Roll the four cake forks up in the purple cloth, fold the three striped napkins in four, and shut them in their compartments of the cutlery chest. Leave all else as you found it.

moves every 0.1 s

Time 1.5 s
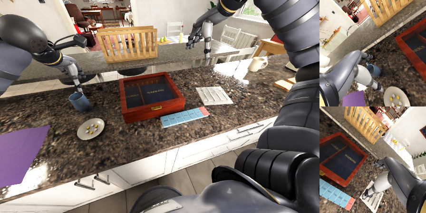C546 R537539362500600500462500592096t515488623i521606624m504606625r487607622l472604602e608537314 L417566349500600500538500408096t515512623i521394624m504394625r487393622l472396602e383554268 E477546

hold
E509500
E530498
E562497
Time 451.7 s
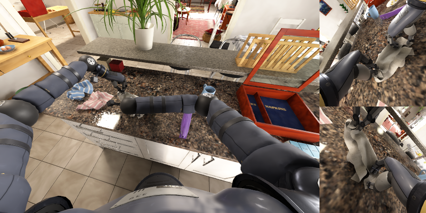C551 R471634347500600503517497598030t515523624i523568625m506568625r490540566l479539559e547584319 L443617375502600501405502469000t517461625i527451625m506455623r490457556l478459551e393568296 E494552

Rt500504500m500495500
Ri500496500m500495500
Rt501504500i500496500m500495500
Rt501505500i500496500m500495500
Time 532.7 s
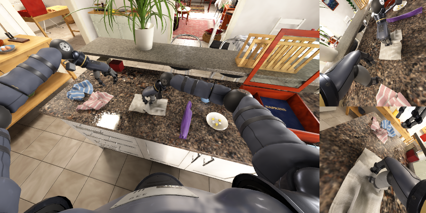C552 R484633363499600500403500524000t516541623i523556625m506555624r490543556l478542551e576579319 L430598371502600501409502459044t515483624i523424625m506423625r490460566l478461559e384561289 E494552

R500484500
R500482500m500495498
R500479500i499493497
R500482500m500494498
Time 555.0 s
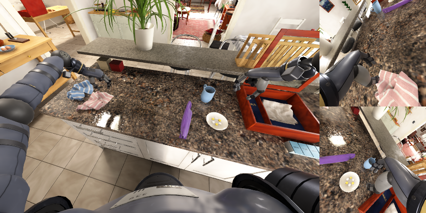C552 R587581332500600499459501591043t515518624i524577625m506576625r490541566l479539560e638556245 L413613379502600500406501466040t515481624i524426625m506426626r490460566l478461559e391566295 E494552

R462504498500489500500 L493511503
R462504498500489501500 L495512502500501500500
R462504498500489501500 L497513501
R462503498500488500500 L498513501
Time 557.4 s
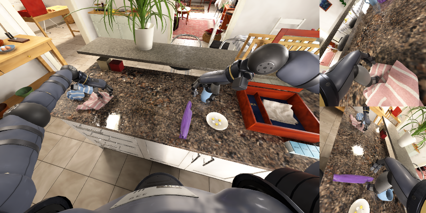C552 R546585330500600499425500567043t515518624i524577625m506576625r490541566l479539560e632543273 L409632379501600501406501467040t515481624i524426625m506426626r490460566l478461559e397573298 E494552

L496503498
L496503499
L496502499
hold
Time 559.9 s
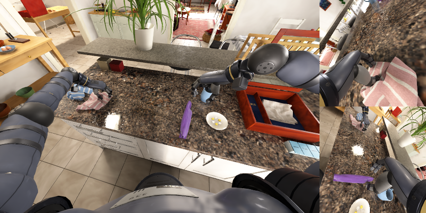C551 R546585331500600500425500567043t515518624i524577625m506576625r490541566l479539560e632543273 L408634379500600501406500467034t515479625i523430625m506430626r490460566l478461559e399574299 E494552

Li500504500m500505500
Lt500495500i500504500m500506500
Lt501494500i500504501m500506500
Lt501494500i500504501m500506500
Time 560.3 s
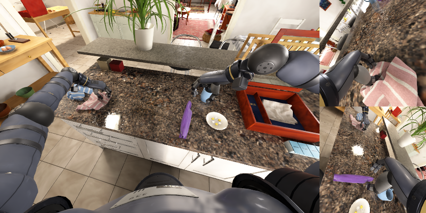C551 R546585331500600500425500567043t515518624i524577625m506576625r490541566l479539560e632543273 L407634379500600501406500467026t514477625i524434625m506437626r490460566l478461559e399574299 E494552

L501506500t501494500i500505500m500506500
Lt501494500i500507500m500506500
L500507499t501494500i500507500m500506500
Lt501494500i500506500m500506500
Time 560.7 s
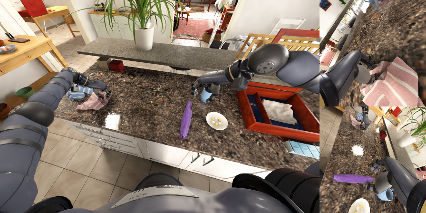C551 R546585330500600500425500567043t515518624i524577625m506576625r490541566l479539560e632543273 L408634379500600501406501467013t514471625i524441626m506444626r490460566l478461559e399574299 E494552

Lt501493499i500507499m500506499
Lt501493499i500507499m500506499
Lt501494500i500506500m500506500
L500507500i500505499
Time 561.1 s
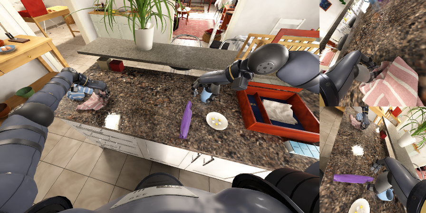C551 R546585330500600500425500567043t515518624i524577625m506576625r490541566l479539560e632543273 L408634379501600501406501467000t514465624i524449626m506451625r490460566l478461559e399574299 E494552

Lt501500500m500501500
Lt501493498i499503499m500504498
Lt502488497i498504499m499506497r500500497l500500498
Lt502487496i498505498l501500497
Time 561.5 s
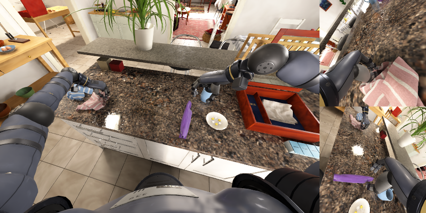C551 R546585331500600500425500567043t515518624i524577625m506576625r490541566l479539560e632543273 L408634379501600501406501467000t514465625i523451625m507452626r490460565l478461559e399574299 E494552

hold
Lr500500497l501499497
hold
Lm500506497r500500497l500500498
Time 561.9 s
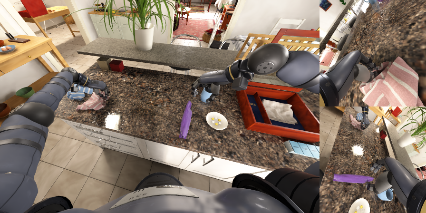C551 R546585331500600500425500567043t515518624i524577625m506576625r490541566l479539560e632543273 L408634379501600501406501467000t514465624i523452625m506452626r491460561l479460555e399574299 E494552

Lr500500497l500500498
Ll500500498
Lr500499497l500499498
L500508499l500499498
hold
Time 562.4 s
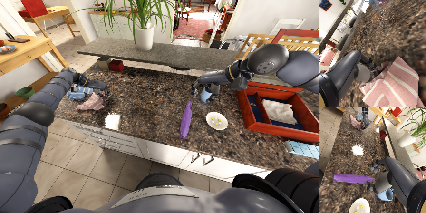C551 R546585331500600500425500567043t515518624i524577625m506576625r490541566l479539560e632543273 L408634379501600501406501467000t514465624i523452625m506452626r491459557l479459552e399574299 E494552

Lr499499499l500499499
hold
Lr499499499
Lr500498499
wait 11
Lt502484495i499506498m499508496
Lt502483495
Li498506498
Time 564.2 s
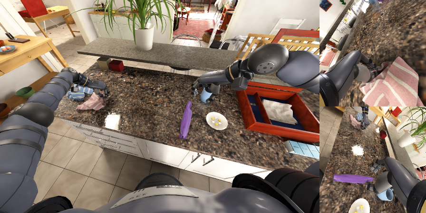C551 R546585331500600500425500567043t515518624i524577625m506576625r490541566l479539560e632543273 L408634379501600501406501467000t514465625i524453625m507452626r490457556l478458551e399574299 E494552

hold
L499507499
L499506499
L499504500t502482494
L499503499
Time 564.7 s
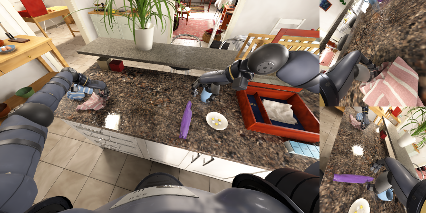C552 R546585330500600499425500567043t515518624i524577625m506576625r490541566l479539560e632543273 L408634379501600501406501467000t514465625i523453625m507452626r490457556l478458551e399574299 E494552

L500501499
L500498499
L500494500
L499491500
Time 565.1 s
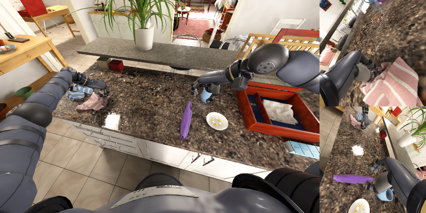C552 R546585330500600499425500567043t515518624i524577625m506576625r490541566l479539560e632543273 L408633379501600501406501467000t514465625i523453625m507452626r490457556l478458551e398574298 E494552

L500488500
L500487499
L500485500
L500485500
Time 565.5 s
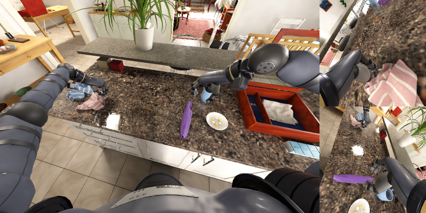C552 R546585330500600499425500567043t515518624i524577625m506576625r490541566l479539560e632543273 L408628379501600501406501467000t514465625i523453625m507452626r490457556l478458551e396572297 E494552

L500490500
L500496500
hold
hold
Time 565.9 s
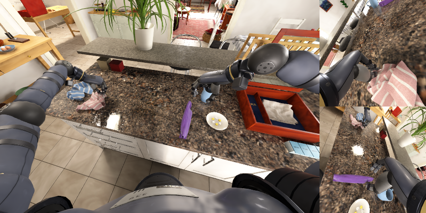C552 R546585330500600499425500567043t515518624i524577625m506576625r490541566l479539560e632543273 L408625379501600501406501467000t514465625i523453625m507452626r490457556l478458551e395571297 E494552

hold
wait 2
L502496499
L504491499
L505486499
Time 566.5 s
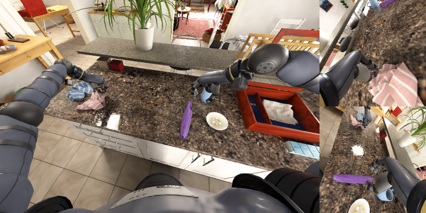C552 R546585330500600499425500567043t515518624i524577625m506576625r490541566l479539560e632543273 L409622378501600501406501467000t514465625i523453625m507452626r490457556l478458551e394570296 E494552

L506482498
L507480498
L507480499
L508480499
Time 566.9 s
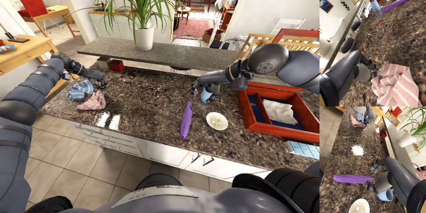C552 R546585330500600499425500567043t515518624i524577625m506576625r490541566l479539560e632543273 L412614378501600501406501467000t514465625i523453625m507452626r490457556l478458551e392568295 E494552

L507480499e495488498
L507480498e496490500
L508480498e497492499
L509482498
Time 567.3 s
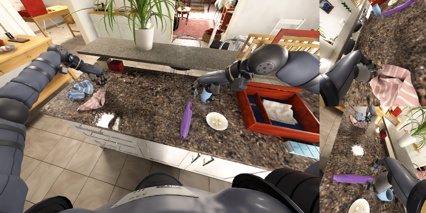C552 R546585330500600499425500567043t515518624i524577625m506576625r490541566l479539560e632543273 L415606377501600501406501467000t514465625i523453625m507452626r490457556l478458551e390564295 E494552

L510482498
L511482497
L512483496
L513484496
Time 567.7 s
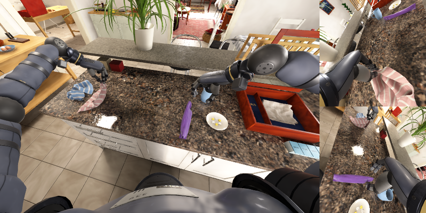C552 R546585330500600499425500567043t515518624i524577625m506576625r490541566l479539560e632543273 L420598376501600501406501467000t514465625i523453625m507452626r490457556l478458551e389562294 E494552

L514484496
L514484496
L514485496
L514485496
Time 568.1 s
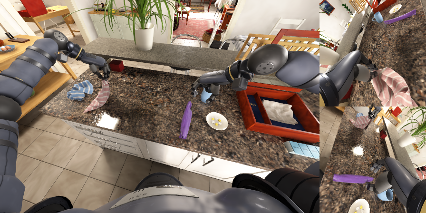C552 R546585330500600499425500567043t515518624i524577625m506576625r490541566l479539560e632543273 L426592374501600501406501467000t514465625i523453625m507452626r490457556l478458551e388560294 E494552

L513485496
L511487497
L508491498
L504496499
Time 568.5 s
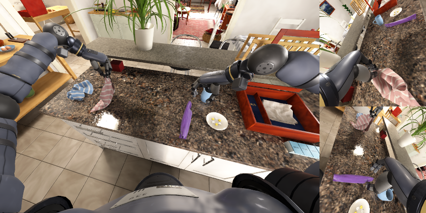C552 R546585330500600499425500567043t515518624i524577625m506576625r490541566l479539560e632543273 L430587373501600501406501467000t514465625i523453625m507452626r490457556l478458551e389558294 E494552

hold
L500500500
hold
hold
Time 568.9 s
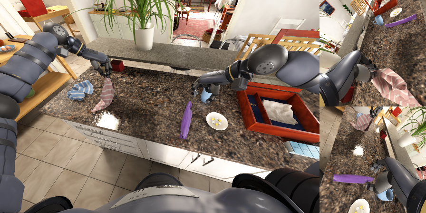C552 R546585330500600499425500567043t515518624i524577625m506576625r490541566l479539560e632543273 L431587373501600501406501467000t514465625i523453625m507452626r490457556l478458551e389558294 E494552

hold
L502495498
L504491496501500499500
L506485493
L507482491502500499500e493492494
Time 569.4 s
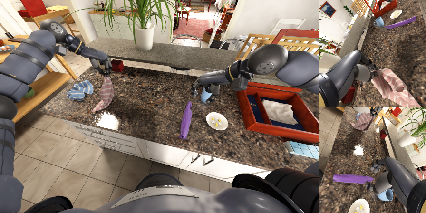C552 R546585330500600499425500567043t515518624i524577625m506576625r490541566l479539560e632543273 L432583371502600501406502467000t514465625i523453625m507452626r490457556l478458551e388557293 E494552

L508480490502500499500
L507480490502500499500
L508480491502500498500
L508481491502500498500
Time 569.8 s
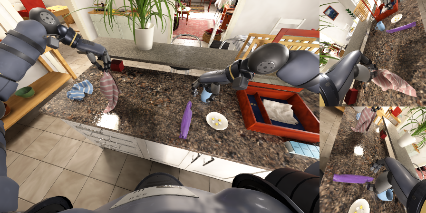C552 R546585330500600499425500567043t515518624i524577625m506576625r490541566l479539560e632543273 L436574368504600505406505467000t514465625i523453625m507452626r490457556l478458551e385554291 E494552

L509481490502500499500
L509481490502500499500
L510481490502500499500
L511482490502500499500
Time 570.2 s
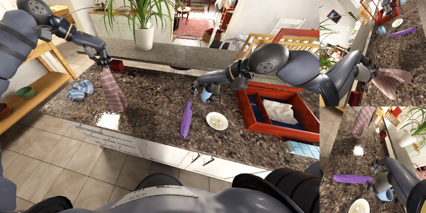C552 R546585330500600499425500567043t515518624i524577625m506576625r490541566l479539560e632543273 L440566363505600508406508467000t514465625i523453625m507452626r490457556l478458551e384551289 E494552

L512484490502500499500
L513484490
L513483490501500499500
L513483490502500499500e498491497
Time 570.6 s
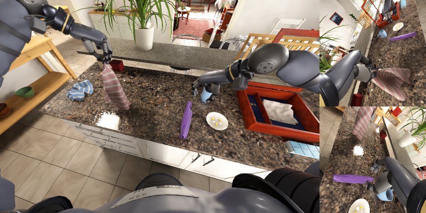C552 R546585330500600499425500567043t515518624i524577625m506576625r490541566l479539560e632543273 L445559359506599510406509467000t514465625i523453625m507452626r490457556l478458551e383549289 E494552

L513484489
L512484489501500499500
L510488492501500499500
L507491495
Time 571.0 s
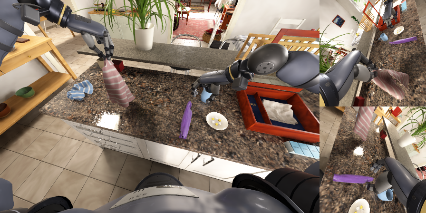C552 R546585330500600499425500567043t515518624i524577625m506576625r490541566l479539560e632543273 L450552355507599513406511467000t514465625i523453625m507452626r490457556l478458551e383546288 E494552

L504495497
hold
hold
hold
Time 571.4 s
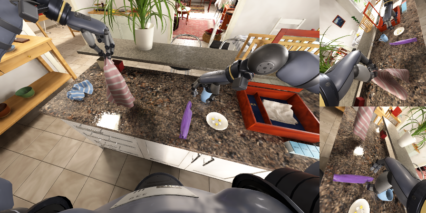C552 R546585330500600499425500567043t515518624i524577625m506576625r490541566l479539560e632543273 L451551354508599513406511467000t514465625i523453625m507452626r490457556l478458551e383546289 E494552

hold
hold
hold
hold
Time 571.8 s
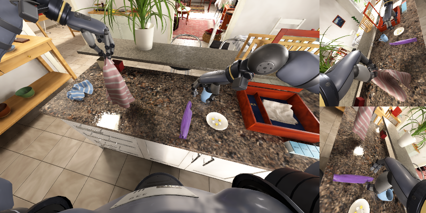C552 R546585330500600499425500567043t515518624i524577625m506576625r490541566l479539560e632543273 L451551354508599513406511467000t514465625i523453625m507452626r490457556l478458551e383546289 E494552

hold
hold
hold
hold
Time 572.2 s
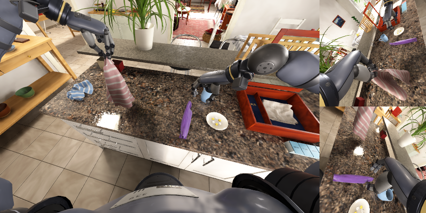C552 R546585330500600499425500567043t515518624i524577625m506576625r490541566l479539560e632543273 L451551354508599513406511467000t514465625i523453625m507452626r490457556l478458551e383546289 E494552

hold
hold
hold
hold
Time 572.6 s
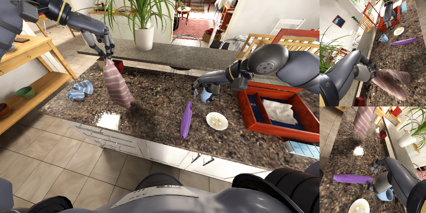C552 R546585330500600499425500567043t515518624i524577625m506576625r490541566l479539560e632543273 L451551354508599513406511467000t514465625i523453625m507452626r490457556l478458551e383546289 E494552

hold
hold
hold
hold
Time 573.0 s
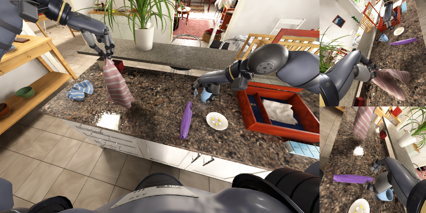C552 R546585330500600499425500567043t515518624i524577625m506576625r490541566l479539560e632543273 L451551354508599513406511467000t514465625i523453625m507452626r490457556l478458551e383546289 E494552

hold
hold
hold
hold
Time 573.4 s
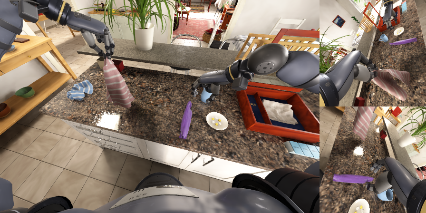C552 R546585330500600499425500567043t515518624i524577625m506576625r490541566l479539560e632543273 L451551354508599513406511467000t514465625i523453625m507452626r490457556l478458551e383546289 E494552

hold
hold
hold
hold
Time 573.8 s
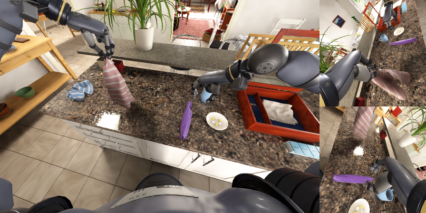C552 R546585330500600499425500567043t515518624i524577625m506576625r490541566l479539560e632543273 L451551354508599513406511467000t514465625i523453625m507452626r490457556l478458551e383546289 E494552

hold
hold
hold
hold
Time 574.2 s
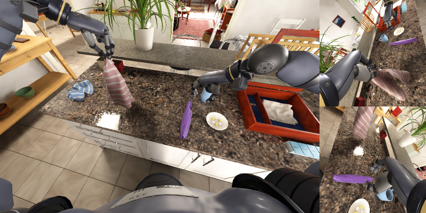C552 R546585330500600499425500567043t515518624i524577625m506576625r490541566l479539560e632543273 L451551354508599513406511467000t514465625i523453625m507452626r490457556l478458551e383546289 E494552

hold
hold
hold
hold
